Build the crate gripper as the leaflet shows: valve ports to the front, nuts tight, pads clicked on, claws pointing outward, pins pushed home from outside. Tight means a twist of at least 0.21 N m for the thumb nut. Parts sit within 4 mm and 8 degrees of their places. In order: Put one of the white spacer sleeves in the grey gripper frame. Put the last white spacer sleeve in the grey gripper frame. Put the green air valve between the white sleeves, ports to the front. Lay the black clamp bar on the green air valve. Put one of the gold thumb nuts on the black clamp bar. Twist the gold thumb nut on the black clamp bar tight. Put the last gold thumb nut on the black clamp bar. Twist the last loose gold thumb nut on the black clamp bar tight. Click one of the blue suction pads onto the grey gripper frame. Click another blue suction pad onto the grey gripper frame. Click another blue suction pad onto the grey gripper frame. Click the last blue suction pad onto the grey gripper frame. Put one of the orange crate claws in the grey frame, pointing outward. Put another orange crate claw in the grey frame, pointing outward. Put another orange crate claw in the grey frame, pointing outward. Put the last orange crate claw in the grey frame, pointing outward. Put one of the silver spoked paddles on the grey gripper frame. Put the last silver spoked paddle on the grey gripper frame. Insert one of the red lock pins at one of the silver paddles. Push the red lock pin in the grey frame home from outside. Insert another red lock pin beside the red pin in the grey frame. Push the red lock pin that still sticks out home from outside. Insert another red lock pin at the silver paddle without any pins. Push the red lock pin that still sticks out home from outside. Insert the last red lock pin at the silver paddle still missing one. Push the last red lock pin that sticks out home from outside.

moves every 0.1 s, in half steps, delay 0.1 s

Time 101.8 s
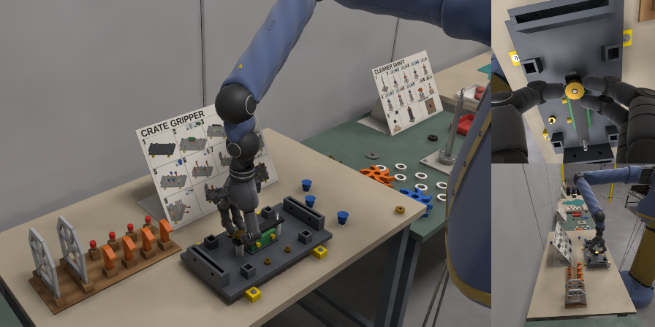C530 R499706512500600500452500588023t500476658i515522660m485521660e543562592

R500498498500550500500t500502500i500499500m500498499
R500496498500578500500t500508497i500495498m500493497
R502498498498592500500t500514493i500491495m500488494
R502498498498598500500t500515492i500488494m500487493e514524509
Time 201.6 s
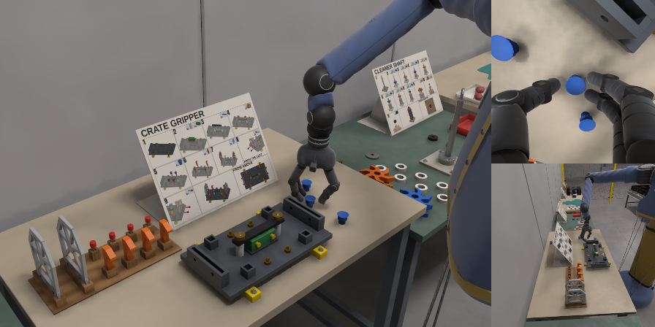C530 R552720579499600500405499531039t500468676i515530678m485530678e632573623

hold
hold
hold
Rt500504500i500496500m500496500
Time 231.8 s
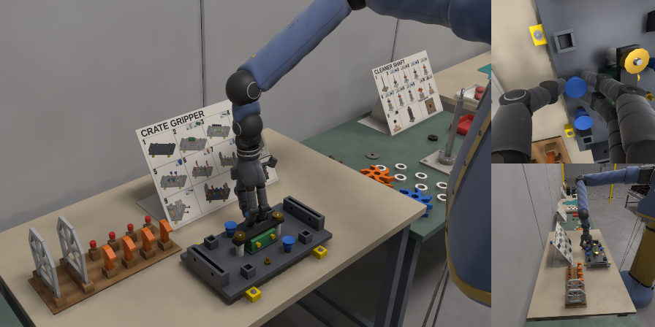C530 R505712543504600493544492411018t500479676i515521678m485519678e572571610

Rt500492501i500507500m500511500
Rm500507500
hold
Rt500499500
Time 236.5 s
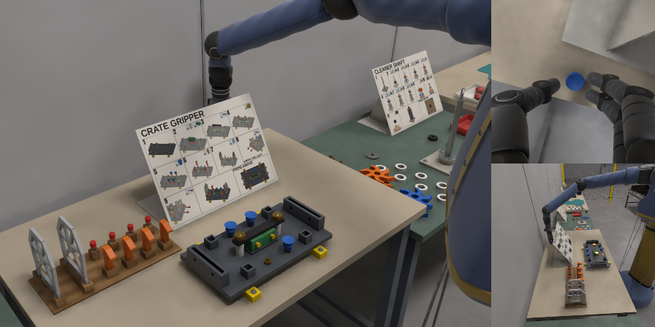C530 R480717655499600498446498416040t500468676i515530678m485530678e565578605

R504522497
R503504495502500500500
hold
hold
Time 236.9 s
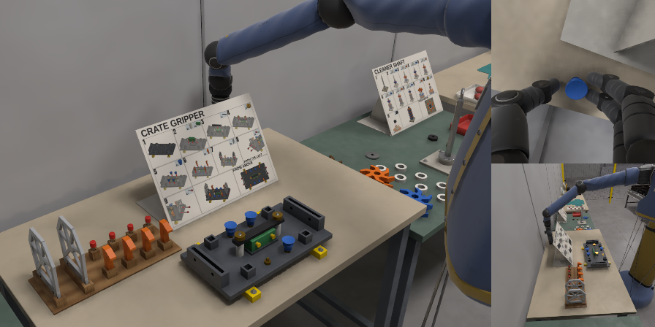C530 R480723655499600499446499416040t500468676i515530678m485530678e564582604

R504496497
hold
Rt500508500i500493500m500492500
Rt500512500i500489500m500489500
Rt500512500i500489500m500489500
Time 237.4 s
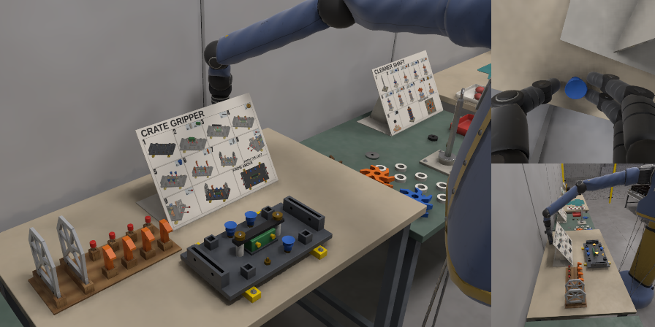C530 R480723655499600499446499416038t500469676i515530678m485529678e563582604

Rt500501500i500500501m500499500
Rt500507498i500495499m500495499
Rt500516494i500488496m500487496
Rt500526489i500480493m500480493
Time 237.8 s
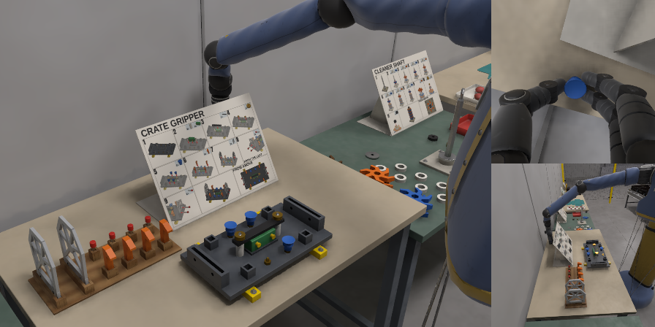C530 R480723655499600499446499416021t500478676i515522678m485521678e564582604

Ri500481493m500482493
hold
R503494495t500519491i500483494m500484494
R503490495t500518492i500484494
R502484498m500486495
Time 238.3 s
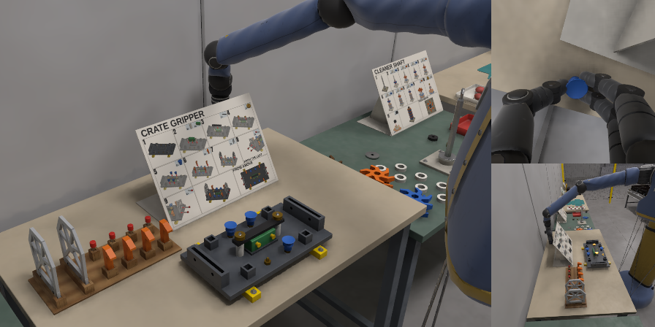C530 R480722655500600499446499416012t500484675i515519677m485517677e564582604

R502478498t500517492i500485494
R503472495t500517493i500485495
R503470495t500516493i500486495m500487495
R504470497
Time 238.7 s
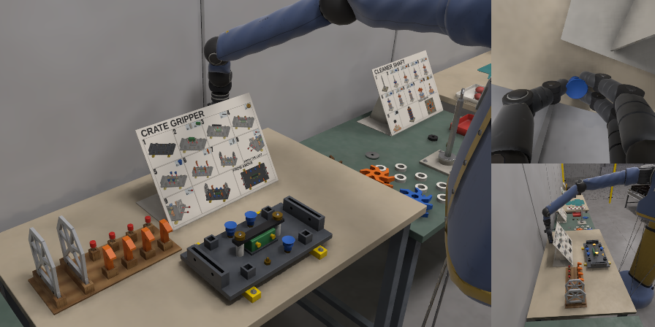C530 R480719655499600499446499416012t500483675i515519677m485517677e565580605

R502478500
R502488498
hold
hold
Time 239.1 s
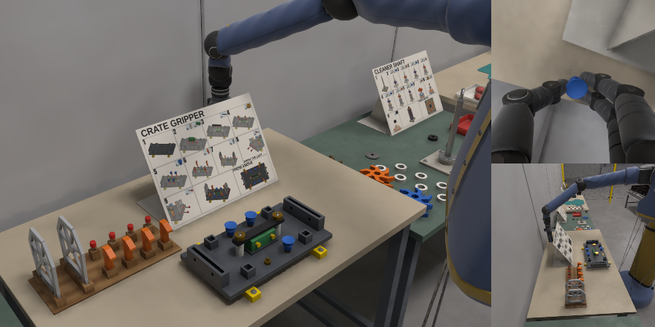C530 R480715655499600499446499416012t500483675i515519678m485517677e566577606

hold
hold
Re481504488
R505494495
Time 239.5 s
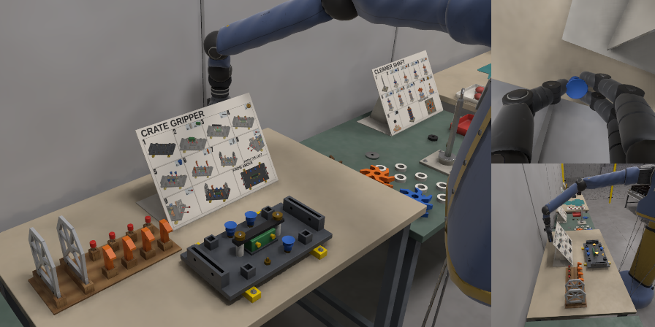C530 R480715655499600499446499416012t500483675i515519678m485517677e566577606

hold
Rt500515494m500488496
hold
hold
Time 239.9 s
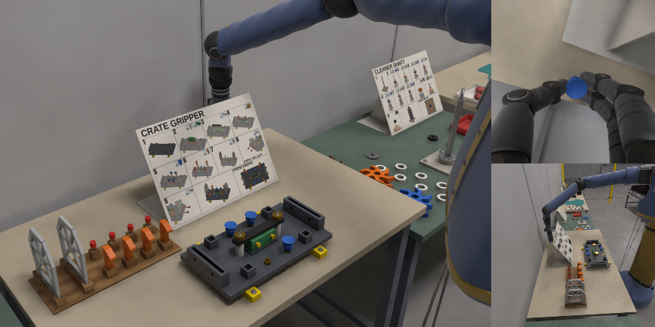C530 R480715655500600499446499416012t500483675i515519678m485518677e566576606

R517476511500492500500i500487495
R534458526500486500500
R562448542500488500500
R586452552500492500500
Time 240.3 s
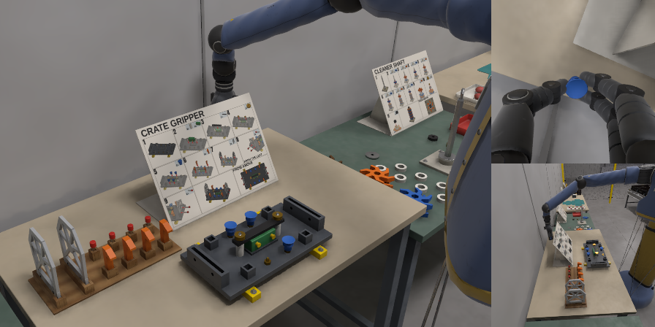C530 R484710659499600499452499413012t500483676i515519678m485517677e569573608

R602456559500496500500
R608460551500496500500
R612456528500490500500
R610450500498480498500e602464530
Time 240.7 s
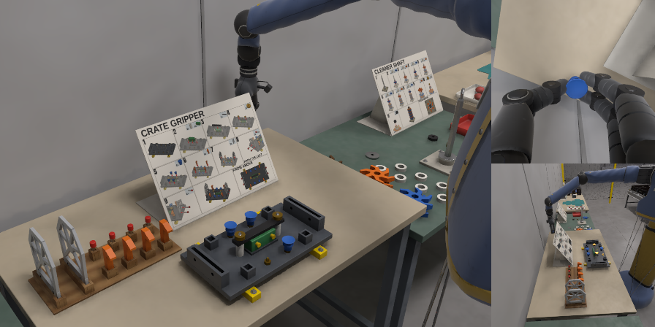C530 R506701670499600499455499411012t500483676i515519677m485517677e588566616

R605446464498470498500e608462527
R595444436496464499500t500514494m500489496e615480521
R574446411496464499500e601492514
R554464393495466497500e573500508
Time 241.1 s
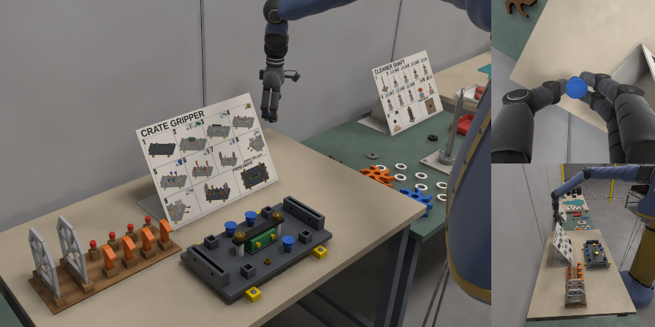C530 R526691661499600498476498403012t500483676i515519677m485517677e616558622

R528472380496470499500e549498502
R513480373496476499500e529500500
R502488369497480496500e506502501
R494492371497482496500e488496500
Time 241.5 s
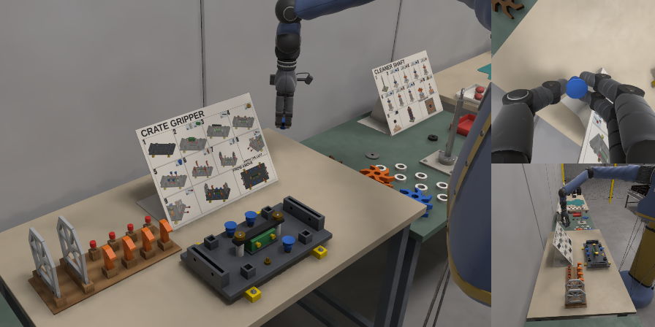C530 R532686637500600497496497400012t500483676i515519677m485517677e631557623

R488496370496484499500e477500499
R484498371496486499500e471502500
R482500371498488498500e461502500
R479500369498488498500e453500499
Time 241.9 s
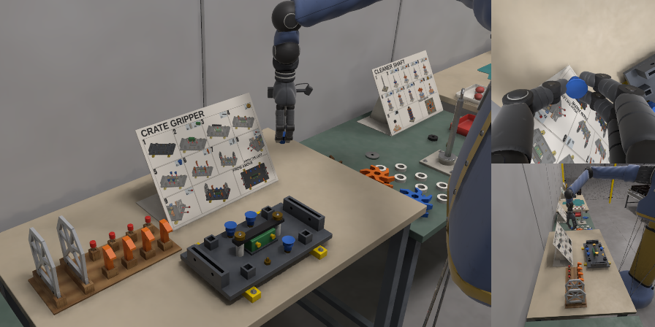C530 R529685610501600496507496400012t500483676i515519677m485517677e628557623

R482500371496488501500e448498494
R482502371496488501500e442496494
R484500371498488498500
R482500371498488498500
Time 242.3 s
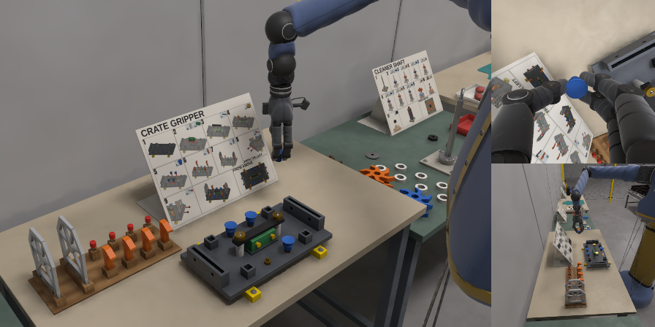C530 R525686583502600495516495401012t500483676i515519677m485517677e617556622

R482500371498488500500
R482500373498488500500
R484500373498490500500e412500477
R484504373498492498500e405502473
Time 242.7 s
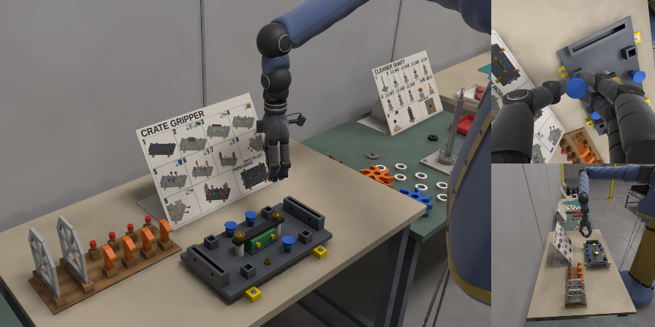C530 R521687556503600495525495403012t500483676i515519677m485517677e600557620

R485512375498498498500e406512470
R486520374498504500500e407524466
R491532377498512500500e408532462
R492542381498520500500e412542459
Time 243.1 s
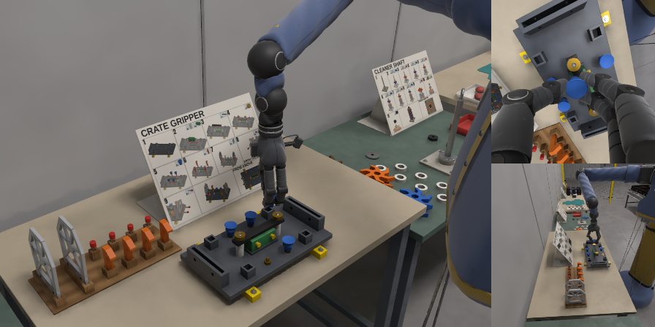C530 R517690530503600495524494403012t500483676i515519677m485517677e577559612

R494552391496528501500e424550458
R499556406496534501500e439556459
R502552430498532500500
R503538454498526502500
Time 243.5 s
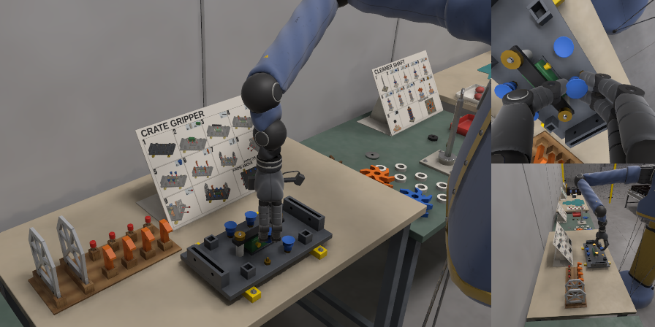C530 R516702509502600493503493400012t500483676i515519677m485517677e558568602

R503520477498514502500
hold
hold
hold
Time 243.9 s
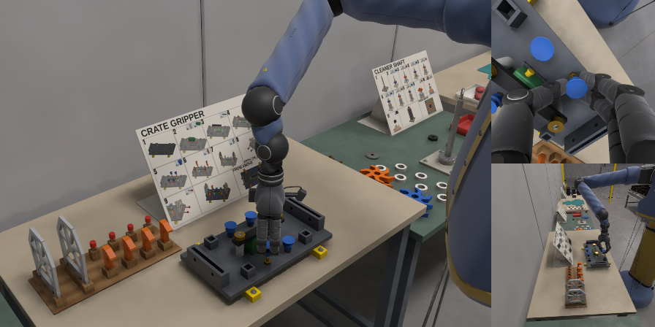C530 R516706505501600493494493400012t500483676i515519677m485517677e555574599

hold
hold
R500498498
R500500498
hold
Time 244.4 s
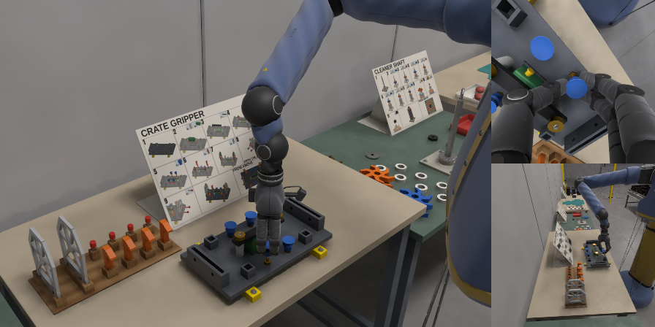C530 R516706505501600492495492400012t500483676i515519677m485517677e555574600

hold
hold
R502506498
R502514500
R502516500
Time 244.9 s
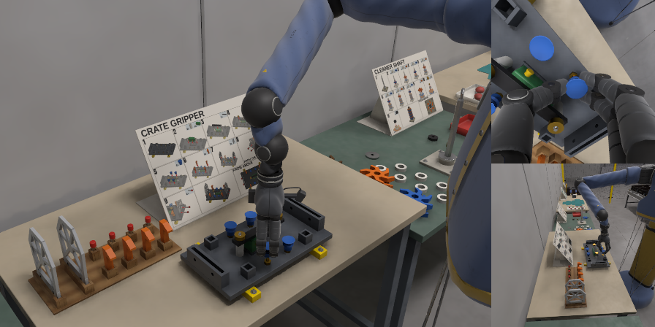C530 R516708505501600492495492400012t500483676i515519677m485517677e555575600

R502512498
R502510498
R502512498
R502512498
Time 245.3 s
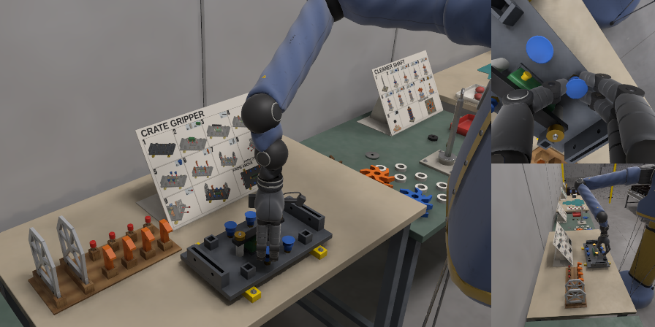C530 R516711505501600492495492400012t500483676i515519677m485517677e555577599

R502512498
hold
Rt500515494m500488496
hold
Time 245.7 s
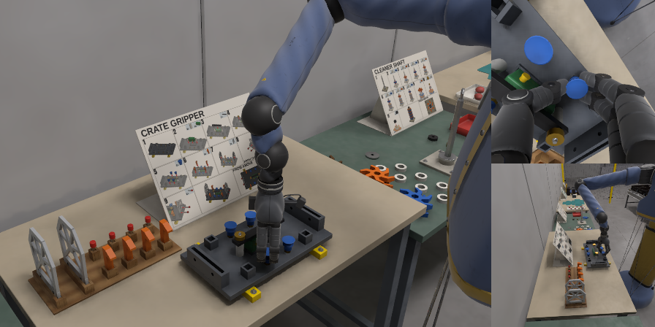C530 R516712505501600492495492400012t500484675i515519677m485517677e555578599

Rt500516493i500486495m500487495
hold
R501504496
R501500496
R502496498
R502494498e500492500
hold
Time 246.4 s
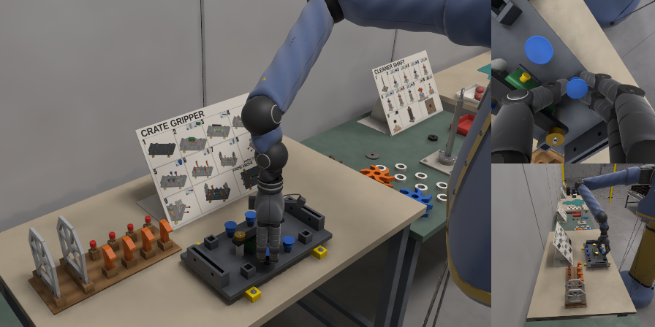C530 R516712505501600492495492400012t500484675i515519677m485517677e555578599

R501494496
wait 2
Rt500508497i500493498m500493498
Rt500500499i500499500m500499500
Rt500499500i500501500m500501500
Rt500498500i500503500m500503500
Rt500497500i500504500m500504500
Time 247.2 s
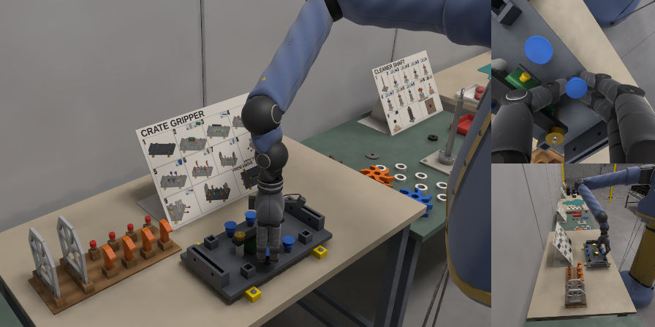C530 R516712505501600493495493400016t500481676i515520678m485518678e554577599

Rt500491500i500509500m500509500
Rt500490500m500508500
Rt500492501i500505500
hold
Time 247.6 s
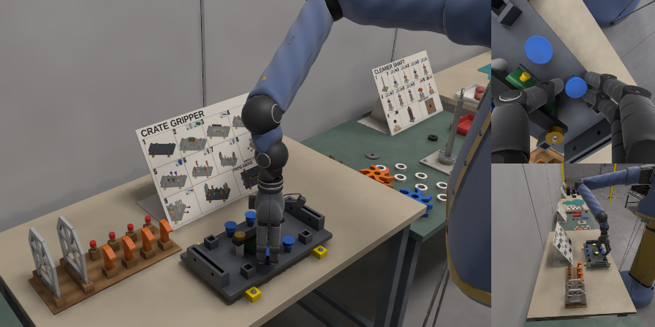C530 R516711505501600492495492400032t500472676i515528678m485527678e554577599

hold
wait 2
R502474498t500495500i500505500m500505500
R500448498
R496428499m500505500
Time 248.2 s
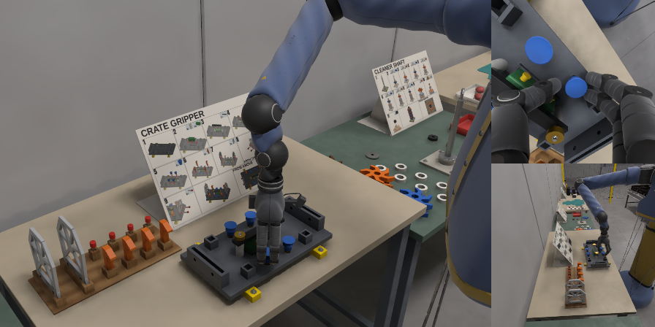C530 R516710505501600492495492400037t500469677i515529678m485529678e555576599

R489420496
R458418494502494500500e482442491
R427426491502488500500e462444475
R400450488504484499500e445458462
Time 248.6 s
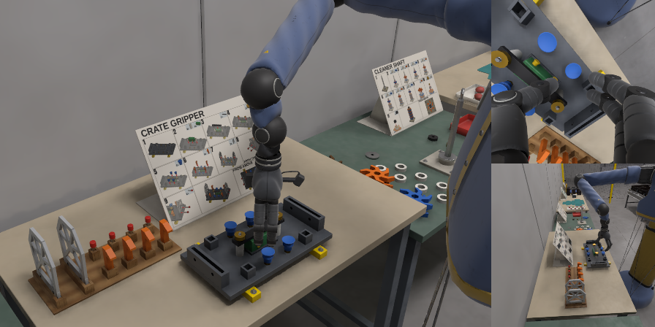C530 R512694505500600492496492400046t500465677i515534678m485533678e554566600

R385474487504482499500e438478456
R379486486502482500500e439486451
R381490486502482500500e438488447
R381490486502482502500e440492445
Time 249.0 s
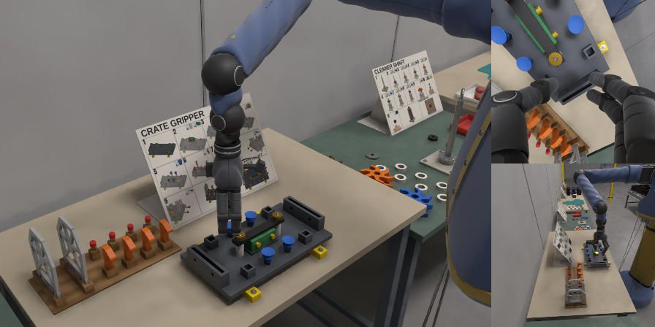C530 R488687503502600494509494401046t500465677i515534678m485534678e541559590

R379488486503482504500e439492439
R381490486503482504500e440492437
R379488486503480504500
R381494486505480503500
